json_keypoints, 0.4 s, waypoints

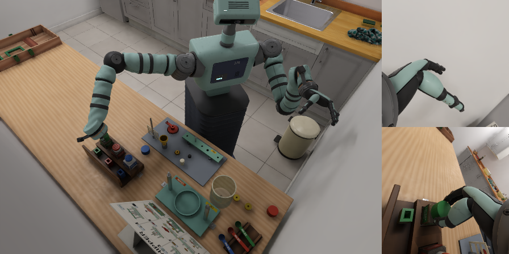R 167 -668 978, 0 0 -100, -100 7 0, 36, tips 12 15 104, 18 64 105, 3 64 105. L 589 59 1339, 68 -72 -13, -74 -67 -11, 81, tips 13 10 103, 18 -89 104, 3 -89 105. Base. Camera 930 -497 1896, -59 21 -78, 31 95 2
{"right": {"points": [167.0, -668.2, 1098.2, 195.5, -670.5, 978.3, 139.2, -666.4, 978.1], "thumb": [12.3, 14.7, 104.5], "index": [17.8, 63.7, 105.2], "middle": [2.9, 63.7, 104.9]}, "left": {"points": [508.1, 146.5, 1354.3, 552.2, 25.9, 1333.0, 626.3, 93.0, 1344.3], "thumb": [12.7, 10.3, 103.3], "index": [17.8, -89.0, 104.3], "middle": [3.4, -89.5, 105.3]}, "base": [0.0, 0.0, 0.000]}

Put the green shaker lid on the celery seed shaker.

{"right": {"points": [166.4, -667.4, 1096.2, 178.6, -684.2, 976.2, 153.7, -651.0, 976.2], "thumb": [14.4, 34.0, 100.4], "index": [17.1, 50.1, 102.4], "middle": [3.2, 58.4, 103.9]}, "left": {"points": [508.3, 145.9, 1354.3, 552.5, 25.4, 1332.9, 626.6, 92.6, 1344.2]}, "base": [0.0, 0.1, 0.000]}
